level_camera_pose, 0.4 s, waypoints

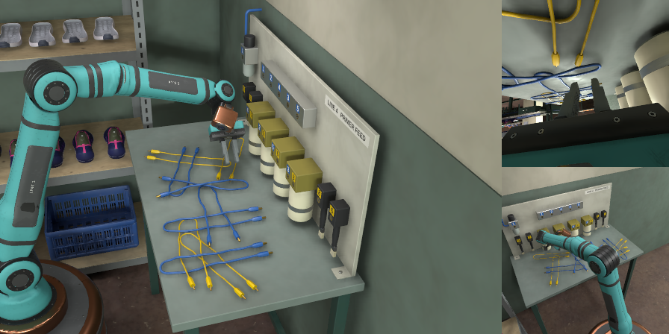R -39 915 1494, 21 72 -66, 96 0 29, 22. Camera 983, 1 53 85, 100 -2 0
R490729623521572434596500529022

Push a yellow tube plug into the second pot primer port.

R491731623518571432597499525022
